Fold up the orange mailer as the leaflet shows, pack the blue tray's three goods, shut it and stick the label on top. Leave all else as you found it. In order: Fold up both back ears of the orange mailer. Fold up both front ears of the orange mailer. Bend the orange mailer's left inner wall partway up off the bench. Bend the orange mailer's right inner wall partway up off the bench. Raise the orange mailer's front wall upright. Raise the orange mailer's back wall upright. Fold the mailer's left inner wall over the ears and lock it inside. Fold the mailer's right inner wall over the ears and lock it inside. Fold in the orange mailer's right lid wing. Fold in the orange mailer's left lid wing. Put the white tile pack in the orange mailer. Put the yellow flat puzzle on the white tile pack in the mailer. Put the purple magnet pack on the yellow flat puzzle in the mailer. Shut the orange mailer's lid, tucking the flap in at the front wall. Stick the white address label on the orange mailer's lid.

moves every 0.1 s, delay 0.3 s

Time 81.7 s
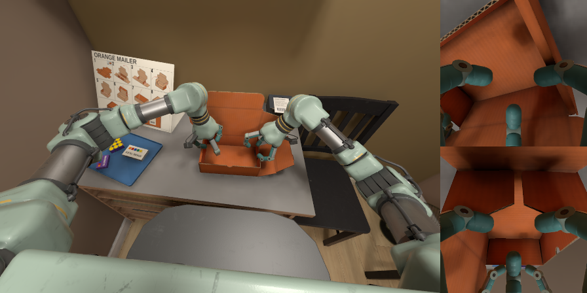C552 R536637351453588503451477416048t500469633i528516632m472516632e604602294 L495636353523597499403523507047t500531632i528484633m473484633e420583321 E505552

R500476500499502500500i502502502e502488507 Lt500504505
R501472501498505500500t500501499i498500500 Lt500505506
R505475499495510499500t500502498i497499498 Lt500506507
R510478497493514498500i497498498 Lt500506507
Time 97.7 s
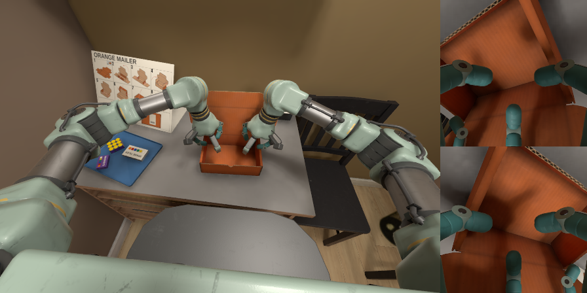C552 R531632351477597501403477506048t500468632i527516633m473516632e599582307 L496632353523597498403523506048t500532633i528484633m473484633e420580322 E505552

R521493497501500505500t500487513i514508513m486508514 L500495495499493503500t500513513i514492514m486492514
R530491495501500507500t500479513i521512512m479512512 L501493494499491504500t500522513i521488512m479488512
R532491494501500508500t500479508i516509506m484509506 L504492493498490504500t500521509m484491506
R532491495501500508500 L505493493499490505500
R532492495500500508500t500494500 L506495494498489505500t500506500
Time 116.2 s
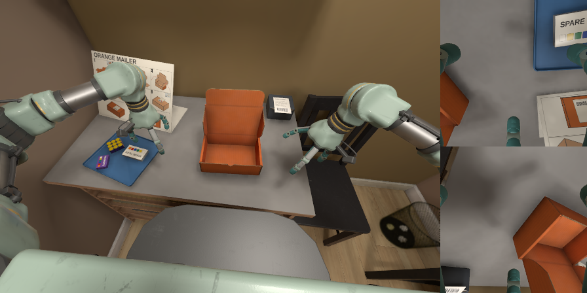C552 R570622334472596505404472505142t500418647i571541647m429541646e632576278 L440623353501600500400500491120t500568647i559466647m441466647e388567306 E505552

L466511504500480501500t500493500i492505500m509505500
L471512503500480501500t500492500i496502500m503502500
L475513502500480501500t500492500i497502500m504502500
L480514502501480500500t500498500i499500500m501500500
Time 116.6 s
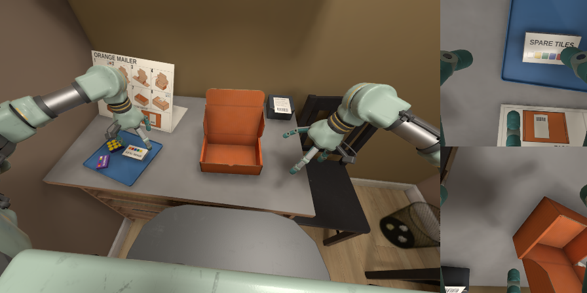C552 R571622334472596505404472505142t500418647i571541647m429541646e632576278 L424627355501600500406500465096t500560647i546474647m453473647e381567299 E505552

L484515501501480500500t500494500i485508498m514508498
L489516500500481500500t500499500i499500500m501501500
L494517500500483500500t500496500
L497520499500488500500
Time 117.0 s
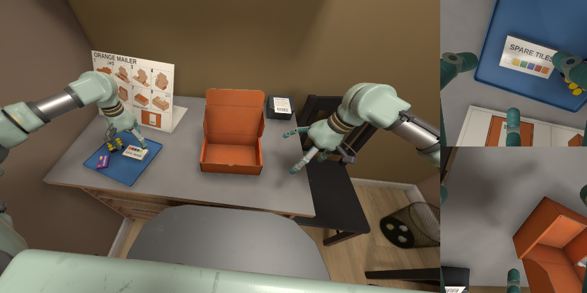C552 R571622334472596505404472505142t500418647i571541647m429541646e632576278 L417633356500600500417500444085t500554647i542476647m457475647e379569296 E505552

L500521499
L500515499
hold
hold
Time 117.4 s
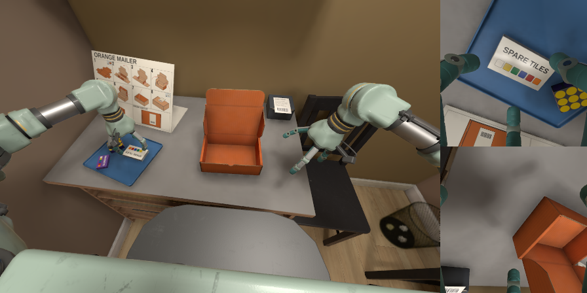C552 R571622334472596505404472505142t500418647i571541647m429541646e632576278 L415638356500600500426500432083t500551647i542475647m457475647e379571296 E505552

hold
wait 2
L500508499
L500516499
L500522499
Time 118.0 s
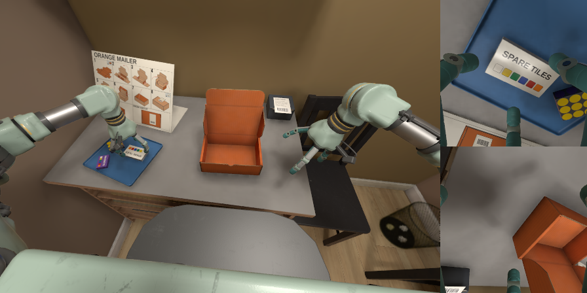C552 R571621334472596505404472505142t500418647i571541647m429541646e632576278 L415641356500600500427500432084t500550647i543475647m457475647e379573296 E505552

L501521499
L501518499
L501514499
L500508499
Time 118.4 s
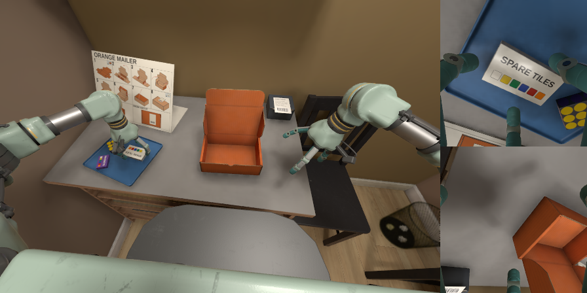C552 R571622334472596505404472505142t500418647i571541647m429541646e632576278 L415647356500600500427500432084t500550647i543475647m457475647e380575296 E505552

hold
hold
hold
Lt500492500i493504500m507504500
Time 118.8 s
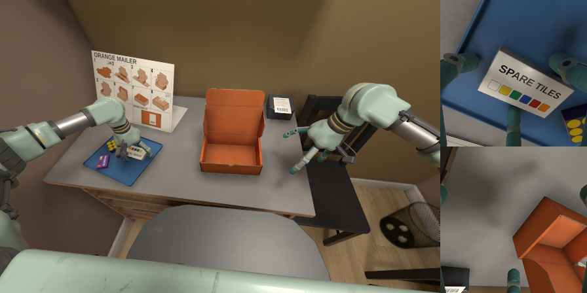C552 R571622334472596505404472505142t500418647i571541647m429541646e632576278 L415651356500600500427500432084t500550647i543475647m457475647e381577296 E505552

Lt500488500i490506500m510506500
Lt500488500i490506500m510506500
L500501498t500498499i498501499m502501499
Lt500493498i492505498m509505498
Lt500488497i486508496m515508496
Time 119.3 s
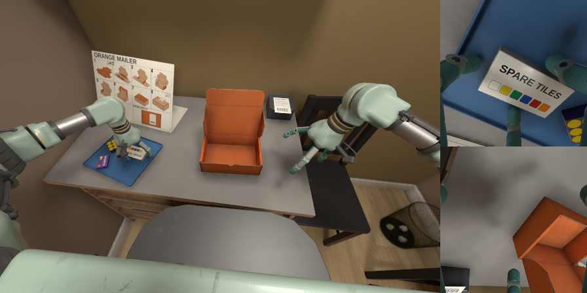C552 R571622334472596505404472505142t500418647i571541647m429541646e632576278 L415651357500600500427501432070t500542647i537478647m462478647e381578296 E505552

Lt500485496i482511495m519511495
Li485509496
hold
Lt500487497i492504498m514512496
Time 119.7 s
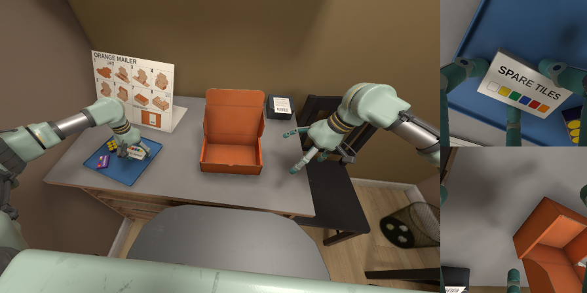C552 R571622334472596505404472505142t500418647i571541647m429541646e632576278 L415652357500600500427500432060t500538646i532481646m466480646e381578296 E505552

hold
hold
Lm513514496
hold
hold
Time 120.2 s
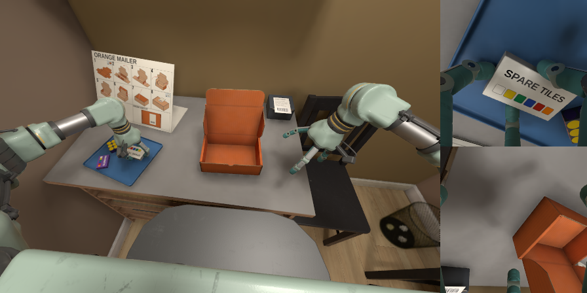C552 R571622334472596505404472505142t500418647i571541647m429541646e632576278 L415652357500600500427500432054t500536646i526484645m468480646e381578296 E505552

Lm512515495
L500495499
L500486499
L500477499m513516495
L500471499
L502471497500499500500
L507475496500497500500
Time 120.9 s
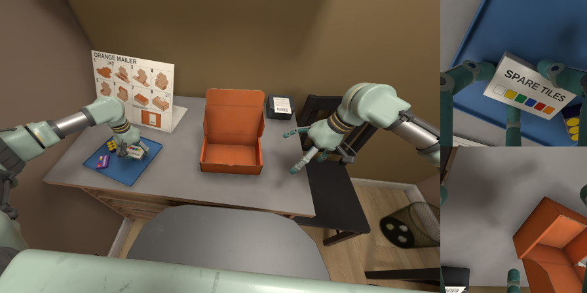C552 R571622334472596505404472505142t500418647i571541647m429541646e632576278 L415649356500600500427500432054t500537646i526485645m467481646e381576296 E505552

L515478493500495500500i495503498m513515494
L525481491500494500500
L535482487500494500500
L543483484500494500500i497503499m512515495
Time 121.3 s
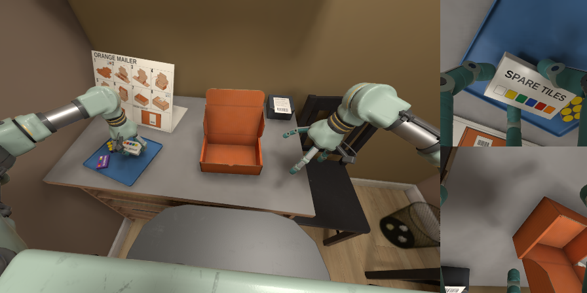C552 R571621334472596505404472505142t500418647i571541647m429541646e632576278 L417640356500600500429500430054t500537646i525484645m467482646e380572296 E505552

L550484482500494500500
L556485479499494500500
L561486478499494500500
L563487477500495500500
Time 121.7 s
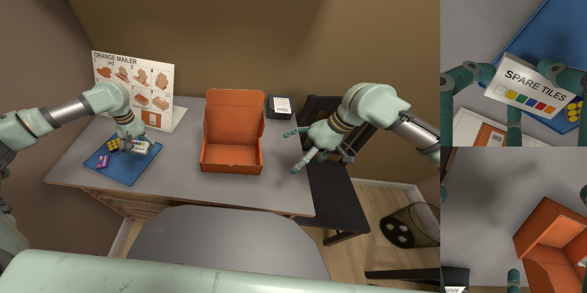C552 R571622334472596505404472505142t500418647i571541647m429541646e632576278 L428636352500600500433500425054t500537646i525485645m467482646e381570298 E505552

L564489477500495500500
L565491476500494500500
L563493476500494500500t499487496i498503499m513515495e542498531
L561495478500495500500e543500529
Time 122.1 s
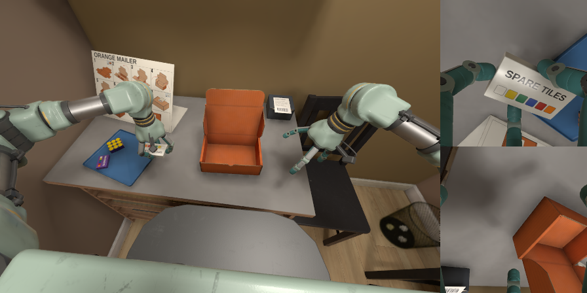C552 R571622334472596505404472505142t500418647i571541647m429541646e632576278 L448631345500600500438500421054t500537646i526485645m467482646e388568306 E505552

L560496480500496499500e548500528
L562498483e552501527
L563498488e558500526
L562498495e559501523
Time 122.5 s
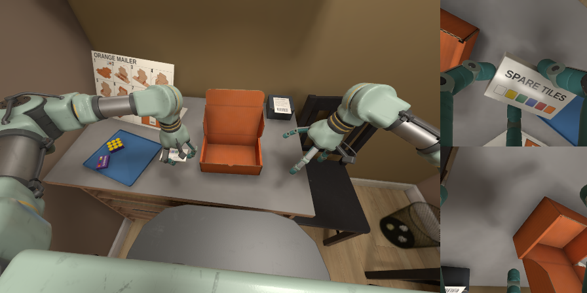C552 R570622334472596505404472505142t500418647i571541647m429541646e632576278 L471630337500600500444500417054t500537646i526485645m467482646e404567318 E505552

L557499508e556503518
L551499522e554504514
L543500535t499487496i499502499m514515494e548505510
L533502542e543506507
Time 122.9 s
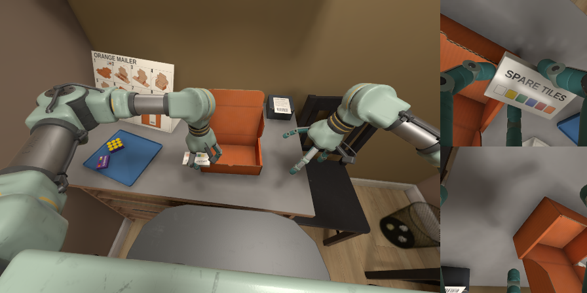C552 R570622334472596505404472505142t500418647i571541647m429541646e632576278 L492629335500600500445500417054t500537646i526485645m467482646e423567326 E505552

L522509538e533512503
L512518528e524518500
L505531515t499486497m513515495e514528496
L501545507
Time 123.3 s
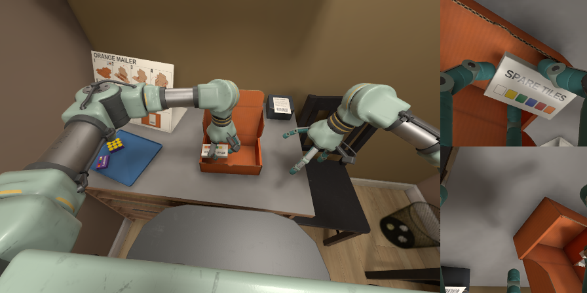C552 R570622334472596505404472505142t500418647i571541647m429541646e632576278 L505631348500600499445499417054t500537646i527485645m467482646e437568329 E505552

L499547502
L499540500
L499527499
L499517499
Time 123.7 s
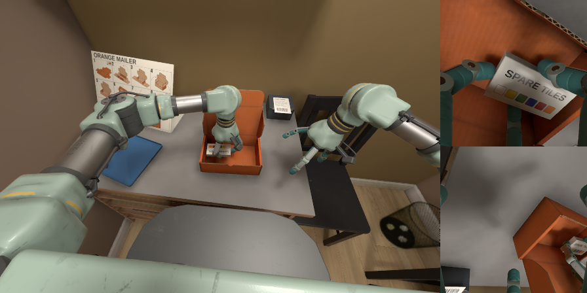C552 R570622334472596505404472505142t500418647i571541647m429541646e632576278 L507641352500600499445500417054t500537646i527485645m467482646e440575328 E505552

L499509499
L499504499
hold
hold
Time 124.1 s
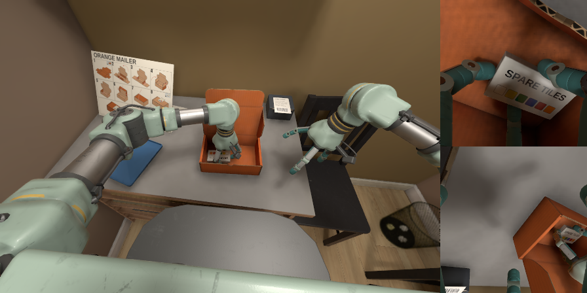C552 R570622334472596505404472505142t500418647i571541647m429541646e632576278 L507651352500600500445500417054t500537646i527485645m467482646e442583326 E505552

Lt499490497i499502500m510510497
Lt500497499i500501500m503504499
Lt500501500i501500500m499500500
Lt500502500i502499500m498499500
Lt500503500i503498500m497499500
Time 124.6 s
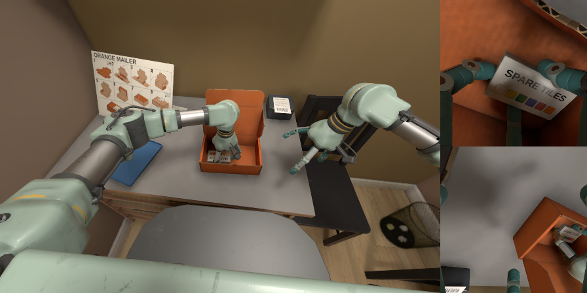C552 R570622334472596505404472505142t500418647i571541647m429541646e632576278 L507652353500600500445500417055t500538646i527485645m467481646e442584326 E505552

Lt500504500i504497500m496498500
Lt500513500i514491501m488494500
Lt500518500i516490501m483490500
Lt500518499m483490500
Lt500506500i510494501m486491500
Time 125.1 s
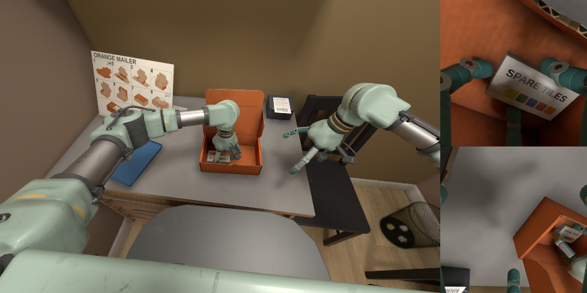C552 R570622334472596505404472505142t500418647i571541647m429541646e632576278 L507652353500600500445500417061t500541646i530484645m465480646e442584326 E505552

Lt500498500i507496500
Li506496500m502501500
Lt500496500i505496500m507504500
Li504497500
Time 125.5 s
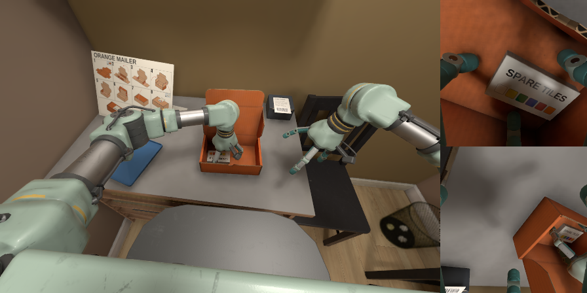C552 R570622334472596505404472505142t500418647i571541647m429541646e632576278 L507652353500600500445500417097t500559646i544475646m448470646e442584326 E505552

L499497499m507504500
L499488499m505503501
L499475498i499500500
L499455498i497502500m501500500
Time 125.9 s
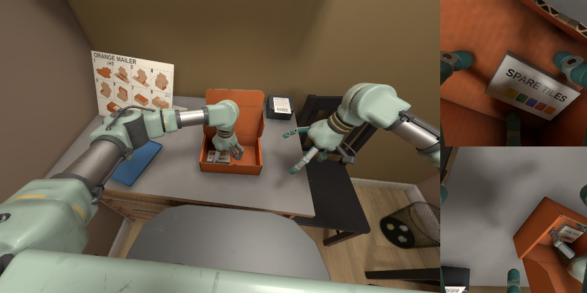C552 R570622334472596505404472505142t500418647i571541647m429541646e632576278 L507652353500600500445500417096t500554646i549472646m450471646e442584326 E505552

L499442497m499500500
L497445493
L494458486
L484476470
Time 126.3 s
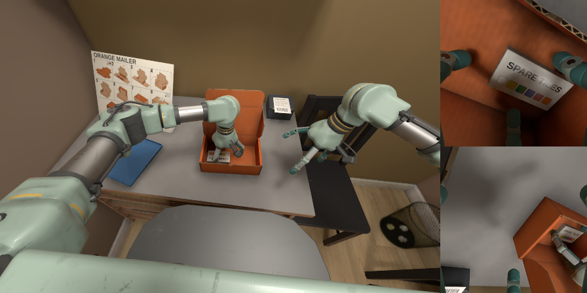C552 R570622334472596505404472505142t500418647i571541647m429541646e632576278 L507646352500600500445500417093t500554646i549471646m454474647e441579327 E505552

L474487456e468493496
L461495453
L452498460
L444499476
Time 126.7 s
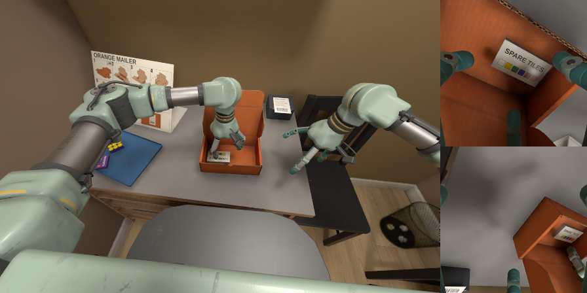C552 R570622334472596505404472505142t500418647i571541647m429541646e632576278 L505630348500600500445501417092t500554646i547473646m454474646e437568329 E505552

L440499491
L438499503
L438499510e448503475
L438499515500502501500e453505474
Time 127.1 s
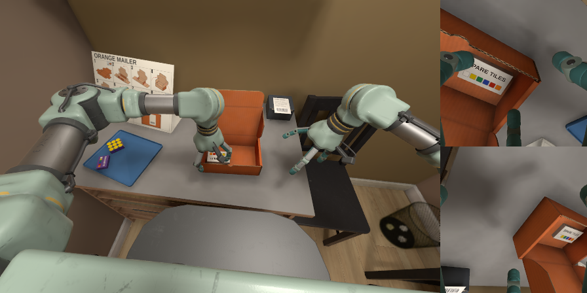C552 R570622334472596505404472505142t500418647i571541647m429541646e632576278 L491630335501600501445501417092t500554646i547473646m453474646e421568326 E505552

L439500517500504501500
L438500520500506501500
L438499521500506500500
L436500522500506500500
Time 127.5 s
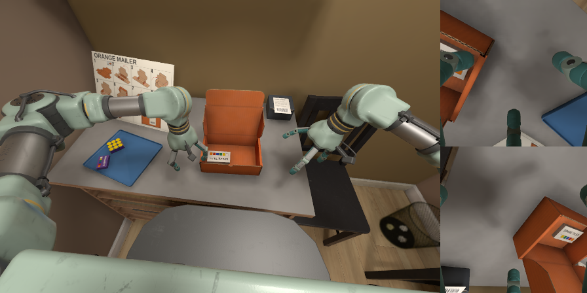C552 R570622334472596505404472505142t500418647i571541647m429541646e632576278 L471630337501600500444500417092t500554646i547473646m453474646e403567317 E505552

L435500523500506500500
L434501524500506500500
L434502523500506500500
L435502523501506500500
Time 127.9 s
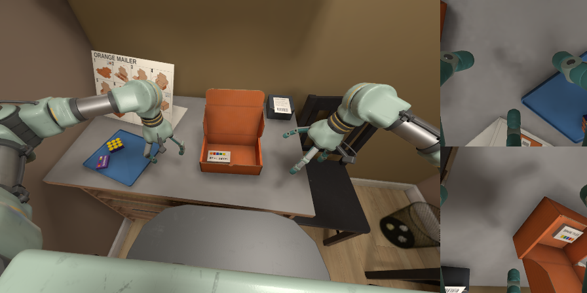C552 R570622334472596505404472505142t500418647i571541647m429541646e632576278 L450630345500600500439500421092t500554646i547473646m453474646e390568308 E505552

L437502522501506501500
L439502522501506501500
L442503521500506501500
L445503520500506500500
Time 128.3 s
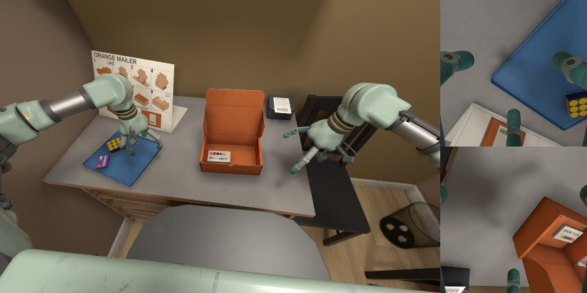C552 R571621334472596505404472505142t500418647i571541647m429541646e632576278 L428631353501600499434500425092t500554646i547473646m453474646e381568299 E505552

L450504518500506500500
L455504517501506500500
L460505515501506501500
L466505512501506501500
